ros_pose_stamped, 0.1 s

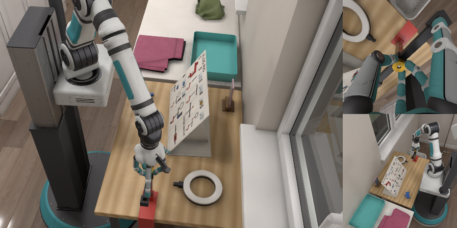R 354 -375 997, 0 -1 -100, -95 30 0, 24, tips 0 -19 146, 94 -30 144, 16 8 145, -9 21 147, -98 -32 141. Base. Camera 406 -1100 2045, 1 69 -72, 100 3 4
pose: {position: {x: 0.3543, y: -0.3752, z: 0.9973}, orientation: {x: 0.593, y: -0.805, z: 0.002, w: 0.001}}
gripper: {position: 0.0236}
thumb: {thumb_x: 0.0000, thumb_y: -0.0189, thumb_z: 0.1458}
index: {index_x: 0.0936, index_y: -0.0302, index_z: 0.1437}
middle: {middle_x: 0.0161, middle_y: 0.0077, middle_z: 0.1450}
ring: {ring_x: -0.0091, ring_y: 0.0208, ring_z: 0.1473}
little: {little_x: -0.0984, little_y: -0.0317, little_z: 0.1410}
base: {forward: 0.0000, left: 0.0000, turn_left: 0.000}

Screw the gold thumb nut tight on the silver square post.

pose: {position: {x: 0.3543, y: -0.3722, z: 0.9971}, orientation: {x: 0.591, y: -0.807, z: 0.002, w: 0.001}}
gripper: {position: 0.0223}
thumb: {thumb_x: 0.0000, thumb_y: -0.0189, thumb_z: 0.1448}
index: {index_x: 0.0941, index_y: -0.0302, index_z: 0.1433}
middle: {middle_x: 0.0131, middle_y: 0.0097, middle_z: 0.1450}
ring: {ring_x: -0.0105, ring_y: 0.0201, ring_z: 0.1471}
little: {little_x: -0.0974, little_y: -0.0317, little_z: 0.1419}
base: {forward: 0.0001, left: -0.0001, turn_left: 0.000}
